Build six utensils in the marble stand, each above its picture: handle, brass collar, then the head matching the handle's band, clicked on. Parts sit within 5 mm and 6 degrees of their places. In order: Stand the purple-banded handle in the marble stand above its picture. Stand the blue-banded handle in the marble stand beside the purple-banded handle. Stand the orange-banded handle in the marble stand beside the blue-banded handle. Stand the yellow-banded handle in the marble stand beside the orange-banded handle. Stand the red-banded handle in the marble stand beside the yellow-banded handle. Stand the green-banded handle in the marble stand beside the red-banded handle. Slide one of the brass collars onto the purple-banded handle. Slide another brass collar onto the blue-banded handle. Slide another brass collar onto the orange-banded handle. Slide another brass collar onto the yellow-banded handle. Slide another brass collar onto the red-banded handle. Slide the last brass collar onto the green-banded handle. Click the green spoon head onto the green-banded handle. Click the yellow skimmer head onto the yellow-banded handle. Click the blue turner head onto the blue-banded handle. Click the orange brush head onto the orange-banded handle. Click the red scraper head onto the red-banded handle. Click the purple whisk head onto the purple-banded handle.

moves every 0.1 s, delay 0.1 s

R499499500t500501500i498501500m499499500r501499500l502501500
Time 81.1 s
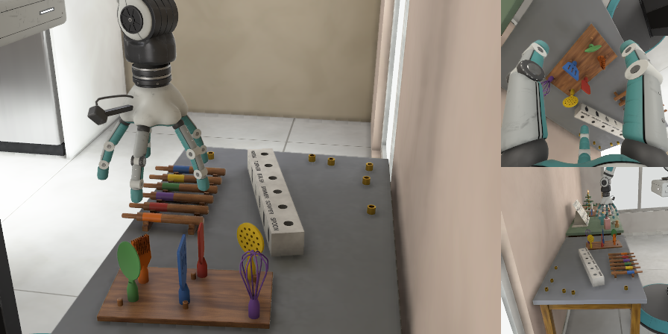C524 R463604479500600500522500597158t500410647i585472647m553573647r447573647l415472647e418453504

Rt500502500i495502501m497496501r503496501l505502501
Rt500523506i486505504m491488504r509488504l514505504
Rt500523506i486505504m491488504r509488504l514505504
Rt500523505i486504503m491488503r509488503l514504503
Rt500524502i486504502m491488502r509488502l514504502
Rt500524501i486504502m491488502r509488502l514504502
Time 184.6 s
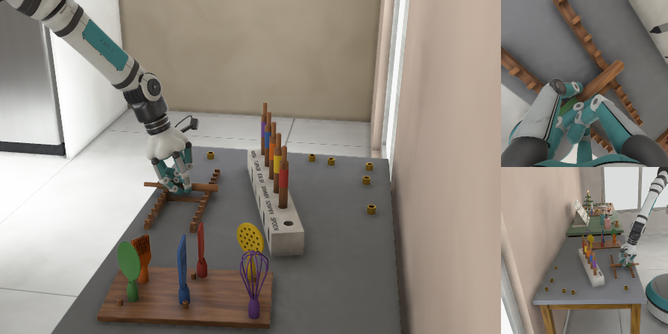C524 R460661584534594496487500401019t500483647i480507592m510515649r490514649l513507623e378532543

Rt500509494m497491497r504493497
Rt500510494
R499497500
R499489500
R499481498500499500500
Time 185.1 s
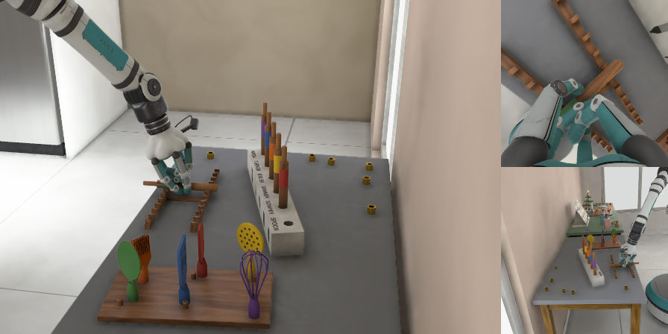C524 R460661584534594496487500401016t500484645i480507592m509514651r492513650l513507623e378532543

R501479490497496501500
R503481482493493501500
R504484481490490501500
R503486483487487502500
R503487484487486503500t500503498
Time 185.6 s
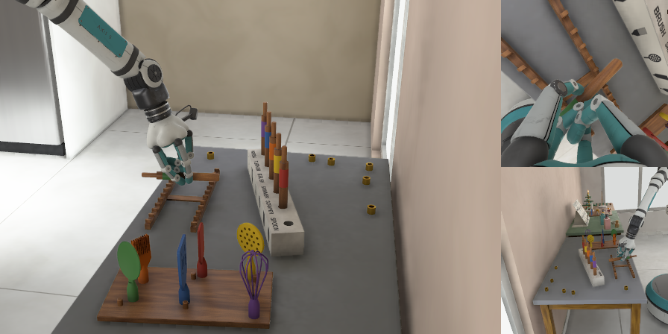C524 R461652578534594490497491400016t500485645i480507592m509514651r492513650l513507623e376526540

R504488483487487502500t500501498
R504488483487487502500
R504488483486487502500t500504497
R504489483486487502500t500509495
R505489484487486502500t500513493
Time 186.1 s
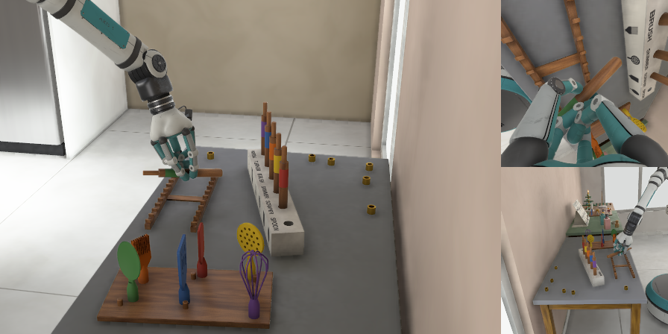C524 R464645569534591476524467409015t500482645i480507592m509512650r493511649l513507623e376525539

R505489484487486502500
R505489483487487502500
R506489483487487502500t500505497
R507490484487487502500t500504497
R507490484487487502500t500503497
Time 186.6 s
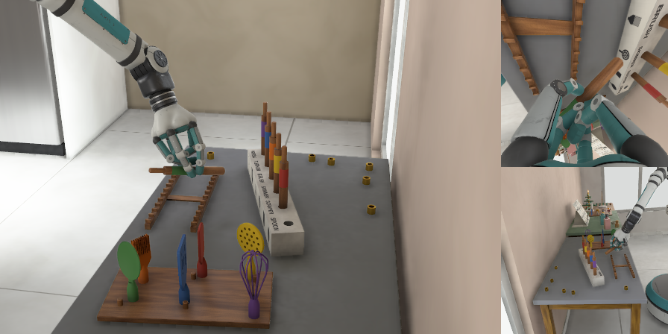C524 R468640560539584463547447429015t500484644i480507592m509513650r493513650l513507623e376524538

R507490484487486502500
R508490484487486502500t500506497
R508491484487487502500t500508495
R509492484487487502500
R510492484487487502500
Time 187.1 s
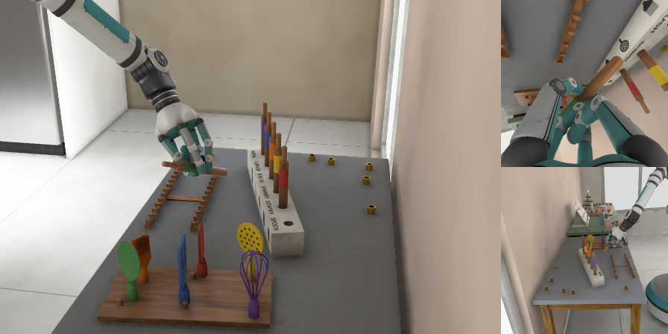C524 R473635551546576454564436459015t500483643i480507592m509512650r493512650l513507623e376524536

R511492485487487501500
R511493485487486501500
R511494486487486502500
R512494486487487502500
R514494486487487502500
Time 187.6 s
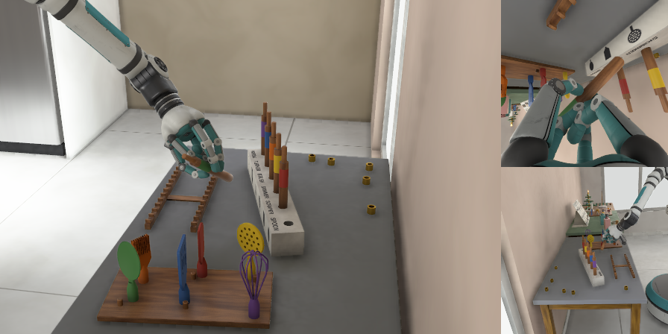C524 R480631543557565450573432494015t500484643i480507592m509512650r493512650l513508623e378524534

R514494486487486502500
R514495487487486502500
R514496488487487502500
R515497489487487502500
R516498489487486502500
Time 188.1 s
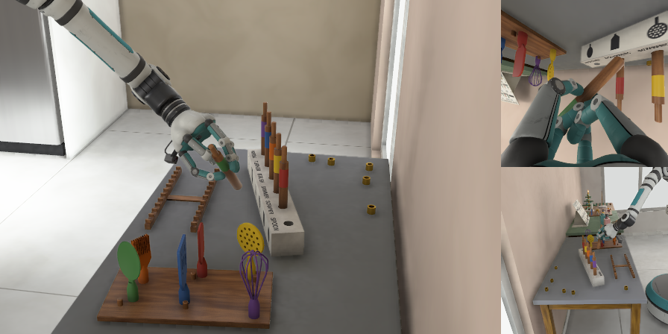C524 R489629536567555450573438530015t500484643i480507592m509513650r493512650l513508623e380525531

R516498489487486501500
R516498490487487501500t500513493
R517498491487487502500t500518490
R517499491487486502500t500519489
R517499491487486502500t500518490
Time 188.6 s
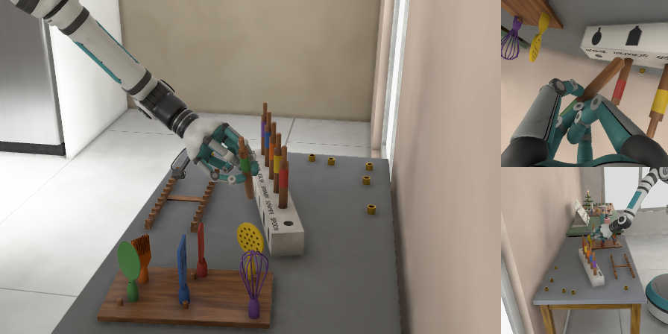C524 R499628531577546456563453562015t500486642i480507592m509514651r493514650l513508623e384528528

R518499491488487502500t500514492
R518500492488487502500t500508495
R517501493487486502500
R517501493487486502500
R517501493488487502500
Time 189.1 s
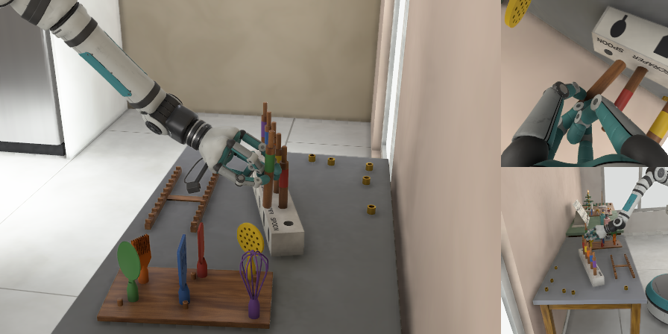C524 R510629527586540467545474585016t500491640i480507592m509518652r493518651l513507623e388532523

R514501495490489501500
R511501496492491501500
R509501497494493501500
R506501497496496500500
R502499498498498500500
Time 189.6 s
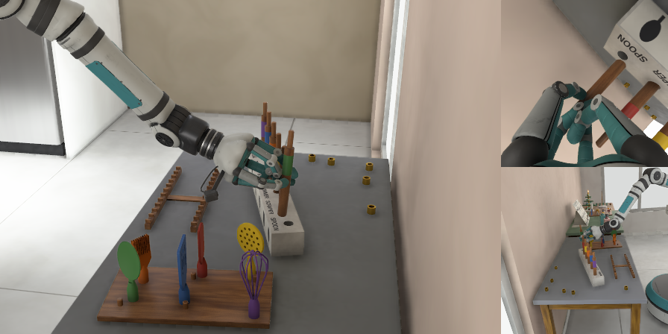C524 R518630525590537477528491596016t500491640i480507592m509518652r493518651l513507623e391536519

R500498499
hold
hold
R499501497502500497500
R500504496504500494500
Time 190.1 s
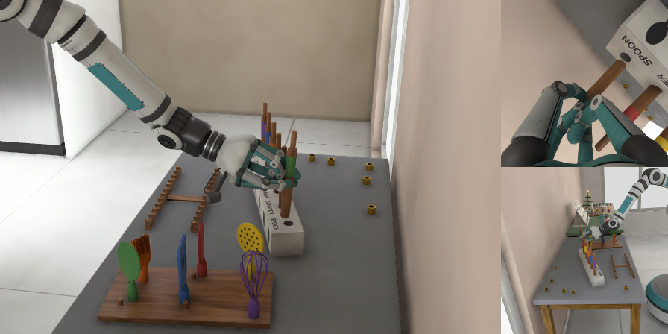C524 R519630525591536478526493596016t500491640i480507592m509518652r493518651l513507623e392536518

R500508497504500494500
R500509498503500495500
R499509498502500497500
R498510499
R499514499
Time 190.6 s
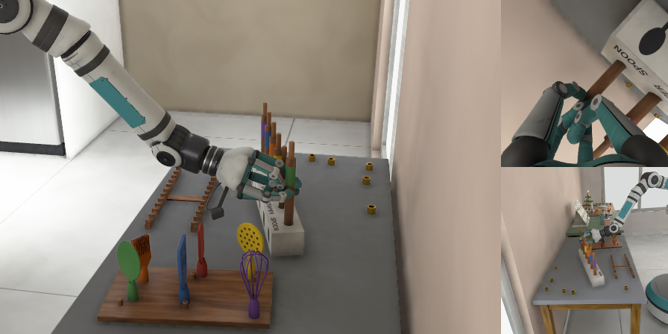C524 R520636524593530480525485596016t500491640i480507592m509517652r493517651l513507623e394541518

R499519500
R499519499
R498514499
hold
R499501500
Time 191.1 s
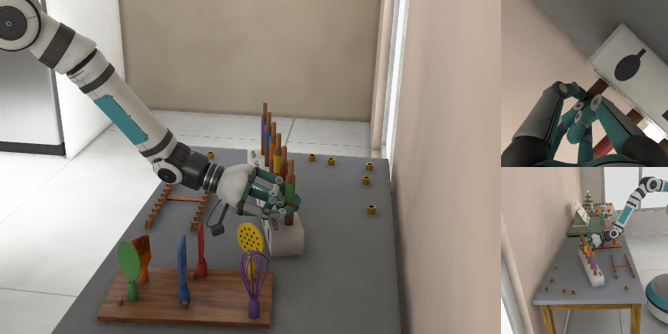C524 R520645524593530480525485596016t500491640i480507592m509517652r493517651l513507623e396549518

R499499500
hold
Rt500492499m503505501r497504501
Rt500490502m505504500r494503500
Rt500490501m507502500r491501500
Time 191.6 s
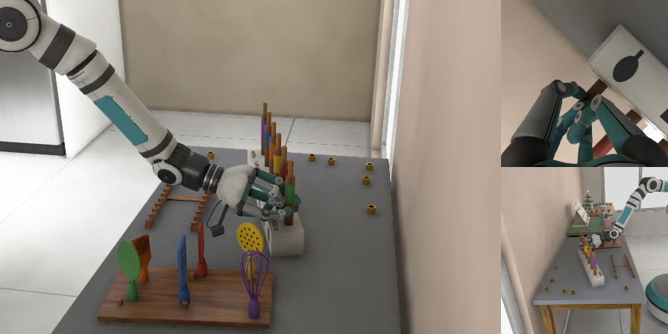C524 R520645524593530480525485596020t500487640i480507592m510519652r492519651l513507623e396549518

Rt500492500m507503500r492502500
Rt500501498m505504500r495504500
Rt500502501m503505500r497506500
Rt500499505m503505499r498506499
Rt500496506m503505499r497505499
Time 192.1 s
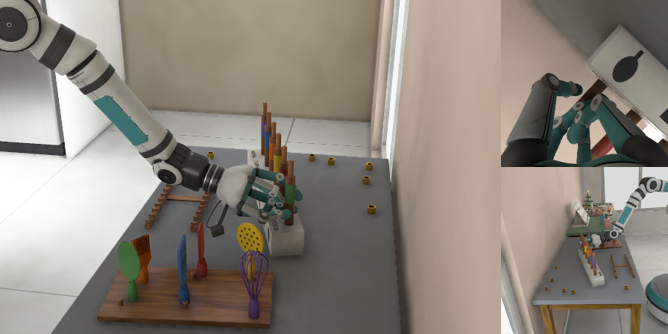C524 R520645524593530480525485596036t500481641i480507592m518524651r482523651l513507623e396549518

Rm502503499r498503499
Rm500500498r500500498
Rm498498498r501498498
Rm498497497r502497497
Rm498497497
R498498500
R491493501
R483489503
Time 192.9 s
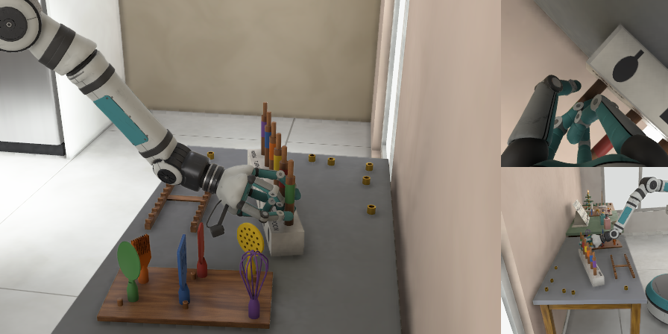C524 R520645524593530480525485596037t500477647i480507592m517523646r483523647l513507623e396549518

R482488503
R486491502
R492495500
hold
hold
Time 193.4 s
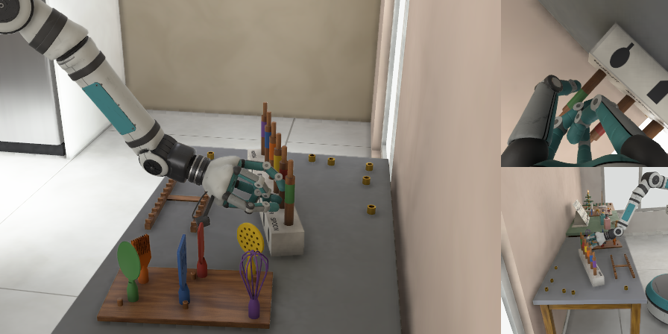C524 R513641525593530480525485596037t500477647i480507592m517523646r483523647l513507623e393542519

hold
hold
hold
hold
hold
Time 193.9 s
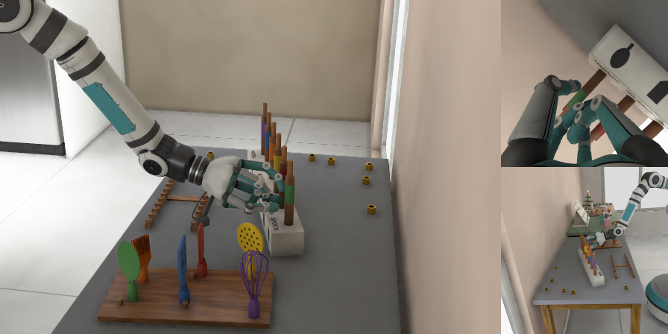C524 R513641525593530480525485596037t500477647i480507592m517523646r483523647l513507623e393542519

R499498500
hold
hold
hold
hold
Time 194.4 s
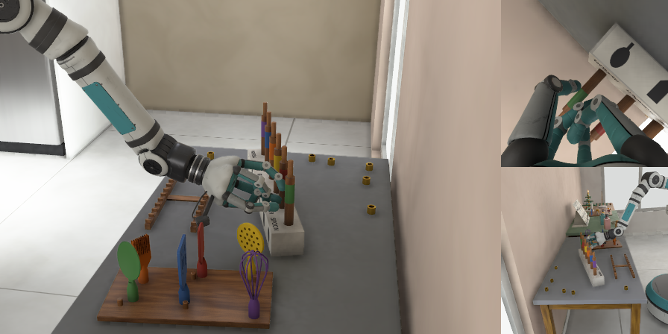C524 R513640525593530480525485596037t500477647i480507592m517523646r483523647l513507623e393541519

hold
hold
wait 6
R489492501501500501500t500498500i534489550m498497501r503497500l464486523
R479484504501500504500i535488550
R476475508501499510500i533489537r502497500
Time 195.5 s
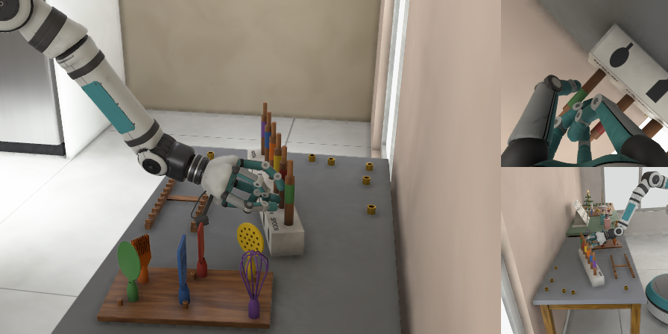C524 R511639526593531480525485596037t500477647i483506605m517522646r483523647l507505630e392539520

R478471511502498515500i523492515l488496504
R480469513503499517500i514495508
R481471514503499518500
R483475513503498516500
R485479511502498513500i502499501
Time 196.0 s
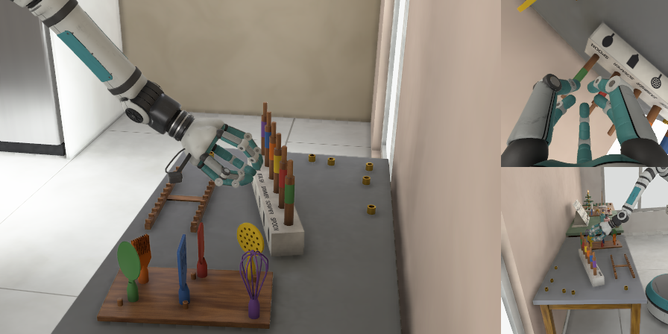C524 R499626532582554484527489596033t500475647i521493645m515520647r485520647l477493646e380518519

R487483510502499511500
R488485509502499510500
R488485507502499509500
R488485506501499509500
R487486507501499510500
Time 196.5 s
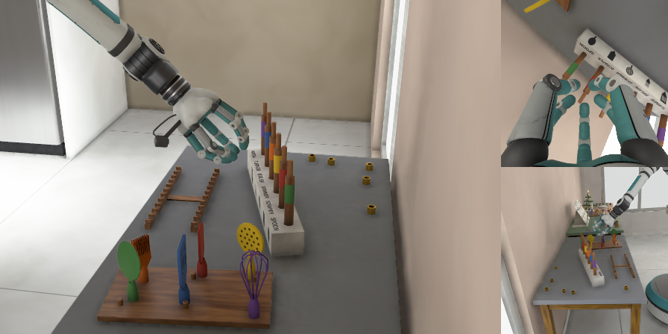C524 R492617537570571488526491596033t500475647i523492646m515520647r485520647l477493646e373509517

R486485508502499510500
R485484509502499511500
R483483509502499512500
R484485509502499511500
R488488507502499508500
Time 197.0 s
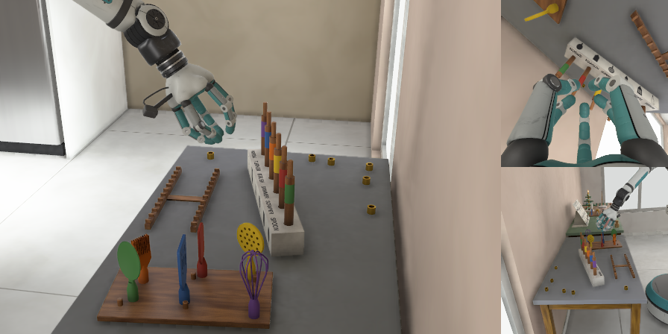C524 R484609542554583491526494596033t500475647i523492646m515520647r485520647l477493646e368504516

R493494503501499504500
hold
hold
hold
hold
B501502500
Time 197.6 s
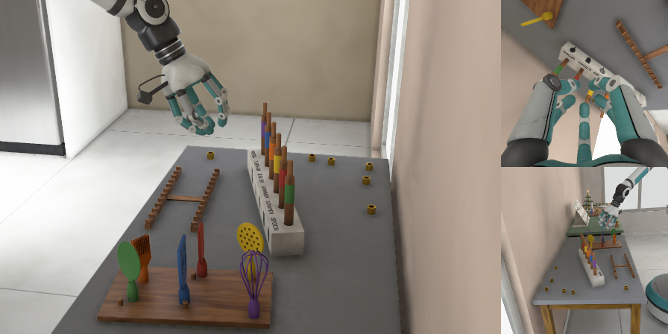C524 R481606544548587493526494596033t500475647i523492646m515520647r485520647l477493646e367503516

B505506500
B510513500
B516520500
B521526500
B525531500
